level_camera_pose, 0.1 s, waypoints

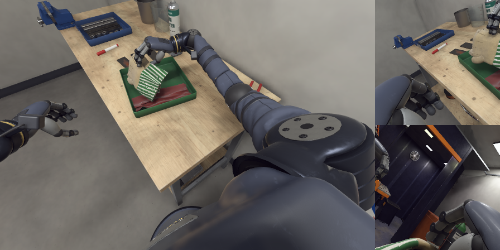R -177 375 544, -71 66 -25, -62 -75 -21, 20, tips 15 24 124, 26 58 125, 11 60 125, -10 43 56, -22 41 51. L -326 369 257, 20 92 33, 36 24 -90, 36, tips 15 -21 124, 21 -73 126, 4 -73 125, -13 -73 122, -28 -75 109. Camera 527, 0 82 57, 100 0 0
R456594386429566475438425479020t500500500i500500500m500500500r500500500l500500500 L418592314520592533536524410036t500500500i500500500m500500500r500500500l500500500

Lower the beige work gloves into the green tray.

R456599386430567476437426478004t505538484i494482492m494481489r500500501l501499502 L419592314519592533537524410037i500499500m500499500
